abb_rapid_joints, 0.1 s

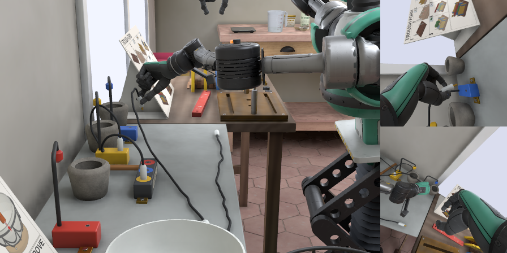R joints 141 74 -91 119 -85 94 -135, 414 -267 1217, 0 0 -100, 100 0 0, 15, tips 15 26 125, 15 69 126, 7 43 74, -10 40 66, -21 39 60. L joints 92 -3 -93 71 30 -58 23, 616 -173 972, 62 27 -74, -52 84 -13, 3, tips 17 -33 125, 16 -58 125, 7 -44 65, -10 -42 58, -22 -41 53. Torso joints 246. Base. Camera 321 1241 1343, 10 -95 -30, -99 -11 -1
T_ROB_R: MoveAbsJ [141.4,73.8,-91.3,118.9,-85.4,94.1,-135.1], vmax, fine, tool0;
T_ROB_R: g_MoveTo 15.2;
T_ROB_R: Set_thumb [15.1,25.6,124.6];
T_ROB_R: Set_index [15.0,68.6,125.9];
T_ROB_R: Set_middle [6.6,43.1,74.5];
T_ROB_R: Set_ring [-9.7,40.3,66.1];
T_ROB_R: Set_little [-21.3,39.2,59.7];
T_ROB_L: MoveAbsJ [92.2,-2.9,-93.0,71.5,30.4,-57.9,23.5], vmax, fine, tool0;
T_ROB_L: g_MoveTo 3.0;
T_ROB_L: Set_thumb [16.8,-33.4,124.6];
T_ROB_L: Set_index [15.7,-58.4,125.4];
T_ROB_L: Set_middle [6.9,-44.2,64.9];
T_ROB_L: Set_ring [-10.1,-42.0,58.0];
T_ROB_L: Set_little [-21.9,-40.9,52.8];
Set_torso [246.3];
Set_base [0.0,0.0,0.0];

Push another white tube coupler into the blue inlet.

T_ROB_R: MoveAbsJ [141.3,73.9,-91.4,118.9,-85.4,94.0,-135.2], vmax, fine, tool0;
T_ROB_R: g_MoveTo 15.1;
T_ROB_R: Set_thumb [15.1,25.7,124.6];
T_ROB_R: Set_index [14.8,68.4,125.9];
T_ROB_R: Set_middle [6.5,43.2,73.8];
T_ROB_R: Set_ring [-9.8,40.5,65.5];
T_ROB_R: Set_little [-21.5,38.8,59.9];
T_ROB_L: MoveAbsJ [90.4,-3.0,-94.0,68.6,27.5,-54.6,14.9], vmax, fine, tool0;
T_ROB_L: g_MoveTo 0.0;
T_ROB_L: Set_thumb [15.9,-40.7,122.5];
T_ROB_L: Set_index [16.8,-50.5,123.5];
T_ROB_L: Set_ring [-10.5,-42.7,57.1];
T_ROB_L: Set_little [-21.2,-40.8,52.1];
Set_base [0.1,0.0,0.0];
